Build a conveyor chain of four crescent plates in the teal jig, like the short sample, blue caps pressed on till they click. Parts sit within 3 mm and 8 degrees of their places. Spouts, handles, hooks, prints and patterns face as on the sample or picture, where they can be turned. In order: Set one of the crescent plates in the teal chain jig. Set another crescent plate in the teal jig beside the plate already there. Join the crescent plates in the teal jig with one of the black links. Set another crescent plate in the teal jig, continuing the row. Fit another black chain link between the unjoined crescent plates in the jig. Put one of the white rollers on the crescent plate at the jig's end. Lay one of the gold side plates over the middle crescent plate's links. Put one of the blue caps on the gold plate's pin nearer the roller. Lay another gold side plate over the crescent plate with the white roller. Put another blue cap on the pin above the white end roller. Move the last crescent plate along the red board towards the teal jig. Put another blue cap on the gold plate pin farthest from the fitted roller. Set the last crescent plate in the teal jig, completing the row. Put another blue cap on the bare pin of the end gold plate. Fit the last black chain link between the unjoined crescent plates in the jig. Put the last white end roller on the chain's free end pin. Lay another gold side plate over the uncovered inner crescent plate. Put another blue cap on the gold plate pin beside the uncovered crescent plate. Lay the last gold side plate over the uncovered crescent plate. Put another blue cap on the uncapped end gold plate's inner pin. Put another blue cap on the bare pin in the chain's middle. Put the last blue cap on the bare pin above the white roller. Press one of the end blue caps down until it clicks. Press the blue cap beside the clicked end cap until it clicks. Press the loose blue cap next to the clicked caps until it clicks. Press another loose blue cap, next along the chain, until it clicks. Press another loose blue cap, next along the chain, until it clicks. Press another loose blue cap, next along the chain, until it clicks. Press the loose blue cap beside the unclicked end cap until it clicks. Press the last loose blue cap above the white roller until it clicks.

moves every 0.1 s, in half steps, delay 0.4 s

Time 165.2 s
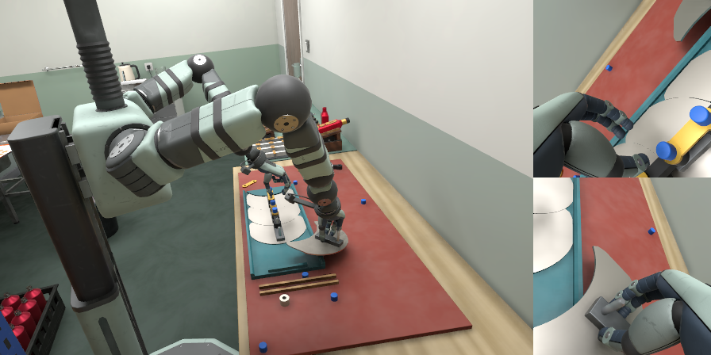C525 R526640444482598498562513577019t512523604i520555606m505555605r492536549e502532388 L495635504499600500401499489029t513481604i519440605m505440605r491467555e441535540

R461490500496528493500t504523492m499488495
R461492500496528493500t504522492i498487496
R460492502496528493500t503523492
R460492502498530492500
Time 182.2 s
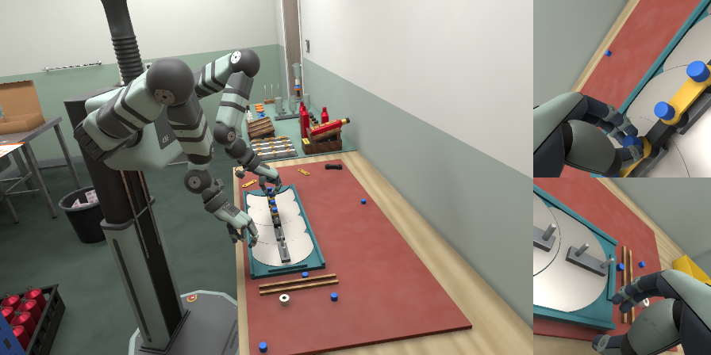C525 R470634437499600500591501457037t513515605i520564606m506564605r492534555e450525422 L489639511498600506401499489008t513471604i520451605m505449604r491464547e480533526

L498502502
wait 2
Lt501492498i499503499m500504499
Lt501500500i500500501m500500501
Lt500501500i500499500m500499500
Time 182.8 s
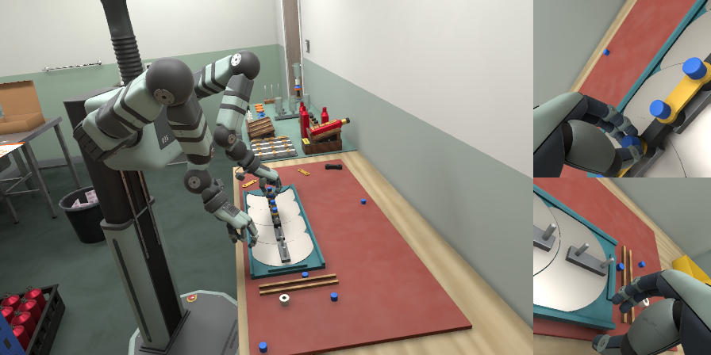C525 R470634437499600500591501457037t513515605i520564606m506564605r492534555e450525422 L489640511498600506401499489008t513472604i520452605m505450604r491464547e480534525

L498502500
Lt500500499i500499499m500499499
Lt500501500i500498500m500498500
L498496502t500505500i500495500m500494500
L501492504t500509500i500490500m500491500r500501504
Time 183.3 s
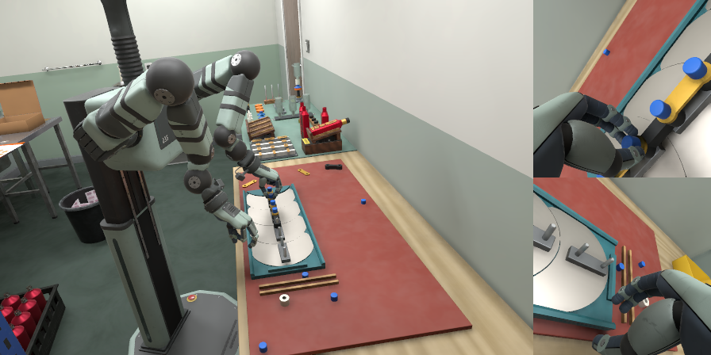C525 R470634437499600500591501457037t513515605i520564606m506564605r492534555e450525422 L489640511498600506401499489011t513473604i520451605m505449605r491464547e480534525

L506476509500496498500t500509500i500490500m500491500r500502505
L514462520500490498500i500493501m501495501r500502506
L535468544500478500500i500496501r500501504
L557484568498468500500r500500503
